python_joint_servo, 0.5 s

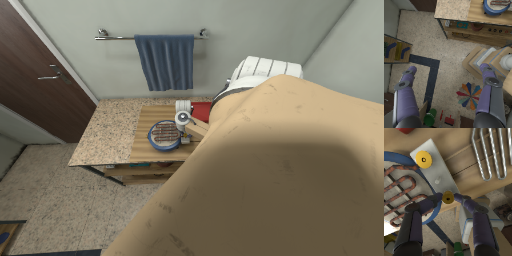R joints -3 9 6 99 56 -101 118, 282 -413 124, -1 0 -100, -100 0 1, 19, tips 0 -18 145, 0 18 146. L joints 15 134 30 143 -46 38 -139, 300 275 593, 38 -20 -90, -71 -69 -15, 126, tips 0 75 146, 0 -74 147. Torso joints 708. Base. Head -63 55. Camera 70 -64 787, 25 -51 -82, -89 -46 2
right.servo_j([-0.054, 0.159, 0.110, 1.724, 0.984, -1.763, 2.066])
right.gripper.move(0.019)
right.move_thumb(0.000, -0.018, 0.145)
right.move_index(0.000, 0.018, 0.146)
left.servo_j([0.257, 2.333, 0.526, 2.487, -0.795, 0.656, -2.418])
left.gripper.move(0.126)
left.move_thumb(0.000, 0.075, 0.146)
left.move_index(0.000, -0.074, 0.147)
torso.move(0.708)
base.move(0.000, 0.000, 0.000)
head.move(-1.098, 0.962)

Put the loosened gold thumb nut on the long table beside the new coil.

right.servo_j([-0.089, 0.058, 0.285, 1.789, 0.547, -1.724, 1.221])
right.gripper.move(0.004)
right.move_thumb(0.000, -0.005, 0.141)
right.move_index(0.000, -0.001, 0.139)
left.servo_j([0.262, 2.331, 0.526, 2.491, -0.796, 0.657, -2.417])
head.move(-1.096, 0.961)
